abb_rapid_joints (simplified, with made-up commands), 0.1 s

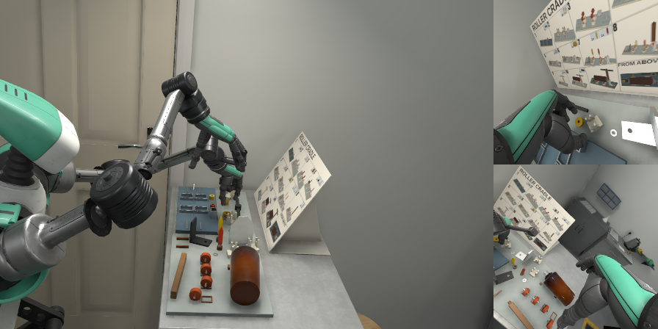R joints 138 20 -82 80 -93 97 -120, 539 -12 1194, 0 0 -100, 100 0 0, 96, tips 15 -12 123, 21 106 124, 4 106 125, -13 107 122, -28 104 102. L joints 80 34 -42 83 28 -103 57, 664 278 960, 0 1 -100, -80 -60 0, 27, tips 15 -18 124, 15 -76 125, 6 -44 75, -10 -40 66, -21 -39 59. Torso joints 169. Base. Camera 260 -1162 1648, 28 89 -35, 96 -26 10
T_ROB_R: MoveAbsJ [137.7,19.8,-81.9,79.8,-93.3,96.9,-120.4], v10, fine, tool0;
T_ROB_R: g_MoveTo 96.0;
T_ROB_R: Set_thumb [14.9,-12.0,123.1];
T_ROB_R: Set_index [21.1,105.6,124.2];
T_ROB_R: Set_middle [3.9,106.3,125.3];
T_ROB_R: Set_ring [-12.6,106.7,121.6];
T_ROB_R: Set_little [-28.2,104.3,102.2];
T_ROB_L: MoveAbsJ [80.5,33.9,-42.3,83.0,28.1,-103.4,56.9], v10, fine, tool0;
T_ROB_L: g_MoveTo 26.8;
T_ROB_L: Set_thumb [14.9,-17.9,124.0];
T_ROB_L: Set_index [14.9,-75.8,125.2];
T_ROB_L: Set_middle [6.1,-43.6,74.8];
T_ROB_L: Set_ring [-10.2,-40.2,66.1];
T_ROB_L: Set_little [-21.0,-38.9,59.2];
Set_torso [169.0];
Set_base [0.0,0.0,0.0];

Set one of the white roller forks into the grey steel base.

T_ROB_R: MoveAbsJ [137.7,19.8,-81.9,79.8,-93.3,96.9,-120.3], v10, fine, tool0;
T_ROB_L: MoveAbsJ [80.0,31.8,-43.4,79.7,25.8,-102.1,59.1], v150, fine, tool0;
T_ROB_L: Set_thumb [14.7,-17.9,124.0];
T_ROB_L: Set_index [14.6,-76.2,125.2];
T_ROB_L: Set_middle [6.1,-43.6,75.2];
T_ROB_L: Set_ring [-10.3,-40.4,65.9];
T_ROB_L: Set_little [-20.7,-38.9,59.1];
